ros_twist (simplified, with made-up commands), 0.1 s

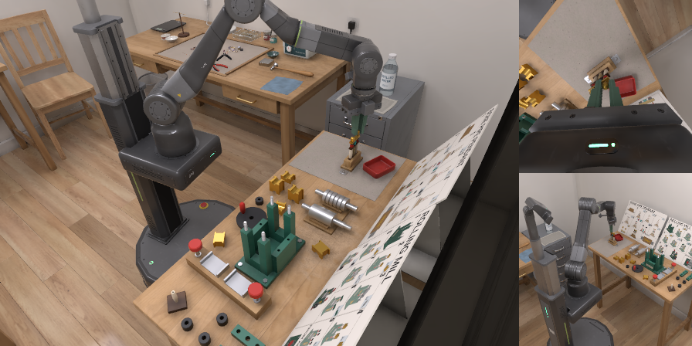R 669 192 125, 0 -1 -100, 65 76 0, 12. Base. Camera 900 -751 753, -42 64 -64, 87 49 -7

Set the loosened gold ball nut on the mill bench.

twist: {linear: {x: -0.001, y: 0.001, z: 0.020}, angular: {x: 0.00, y: 0.00, z: 0.00}}
gripper: {position: 0.000}
cmd_vel: {linear: {x: 0.000, y: 0.000}, angular: {z: 0.00}}
